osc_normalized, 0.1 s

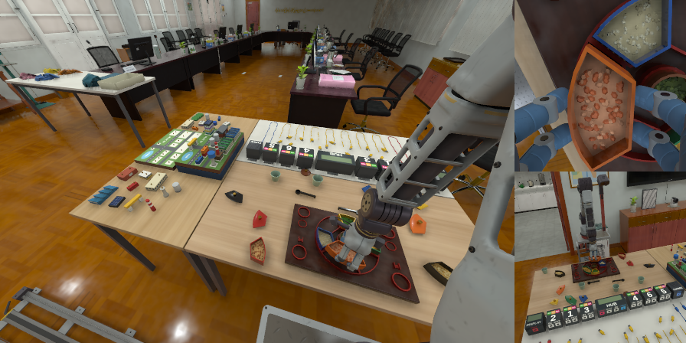R 552 -11 93, -1 0 -100, 95 -30 -1, 50, tips 18 -32 146, 18 34 146, -18 34 146, -18 -32 146. Base. Head 15 42. Camera 246 212 674, 71 19 -67, 26 -97 0

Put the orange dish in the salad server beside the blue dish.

[-0.003, -0.001, -0.042, 0.000, 0.000, 0.000, 0.44, 0.000, 0.000, 0.000, 0.000, 0.000, 0.000, 0.000, 0.000, 0.000, 0.000, 0.000, 0.000, 0.000, 0.000, 0.000, 0.000, 0.000]
